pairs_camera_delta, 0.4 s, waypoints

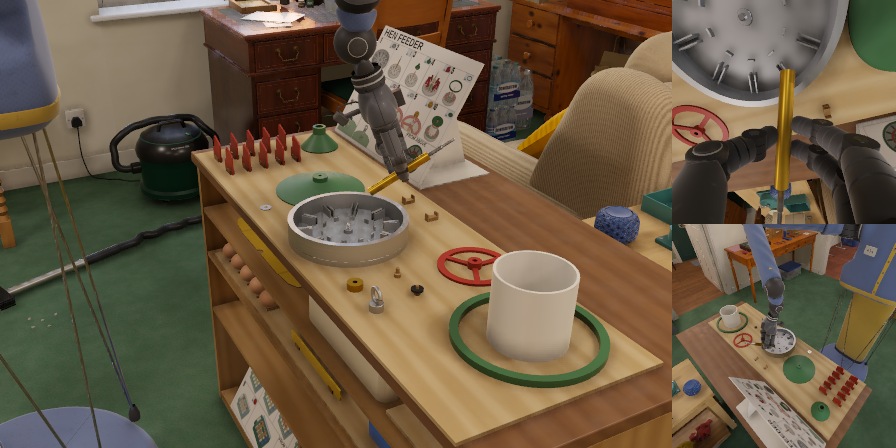R 126 -109 1484, 35 82 46, -8 -46 88, 12, tips 0 -17 176, 15 17 177, -15 17 177. Base. Camera 706, -1 -89 -46

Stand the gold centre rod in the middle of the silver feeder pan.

position x=-25 y=-2 z=-18 rotation rx=+3.9 ry=-18.3 rz=-23.3 grip=-12 thumb thumb_x=+0 thumb_y=+19 thumb_z=-8 index index_x=+0 index_y=-15 index_z=-6 middle middle_x=+0 middle_y=-15 middle_z=-6 | base forward=+0 left=+1 turn_left=+0.0
